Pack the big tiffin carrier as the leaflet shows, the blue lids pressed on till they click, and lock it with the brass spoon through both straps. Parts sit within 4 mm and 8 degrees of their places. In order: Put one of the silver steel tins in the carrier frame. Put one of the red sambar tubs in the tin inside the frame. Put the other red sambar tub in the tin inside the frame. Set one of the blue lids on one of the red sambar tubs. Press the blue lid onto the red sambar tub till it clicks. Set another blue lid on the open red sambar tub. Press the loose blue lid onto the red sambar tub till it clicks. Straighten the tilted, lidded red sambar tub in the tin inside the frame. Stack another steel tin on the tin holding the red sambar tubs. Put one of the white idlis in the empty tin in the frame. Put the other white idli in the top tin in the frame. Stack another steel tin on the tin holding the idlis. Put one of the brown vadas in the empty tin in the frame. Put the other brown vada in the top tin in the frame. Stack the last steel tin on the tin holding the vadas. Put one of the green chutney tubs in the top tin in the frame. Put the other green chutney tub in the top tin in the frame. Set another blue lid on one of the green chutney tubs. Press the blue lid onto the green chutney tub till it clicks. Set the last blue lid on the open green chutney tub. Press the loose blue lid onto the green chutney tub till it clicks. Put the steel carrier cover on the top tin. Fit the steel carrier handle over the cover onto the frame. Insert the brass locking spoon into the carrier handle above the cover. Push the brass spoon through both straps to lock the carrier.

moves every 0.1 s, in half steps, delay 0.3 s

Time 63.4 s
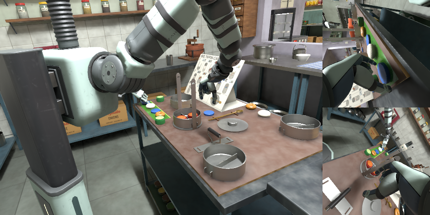C523 R536576439500600500450500587038t512504604i513573605m506536562r492534555e520483372 L461618568550578536440501580048t513502605i512420605m505463562r492466555e388539526

Li501500500
Lt501498500i501502500
Lt501495500i501505500
L499500497i501506500
Lt501495500i501507500
L498500499t500498500i500507500
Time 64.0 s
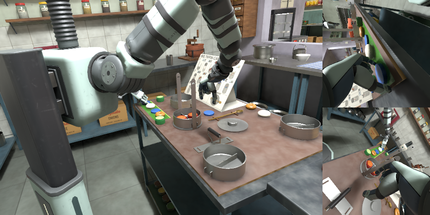C523 R536576439500600500450500587038t512504604i513573605m506536562r492534555e520483372 L461619567551578536440501580047t512502604i512420605m505463562r492466555e388541526

Lt501500500i500507500
Li500507501
Li501507500
hold
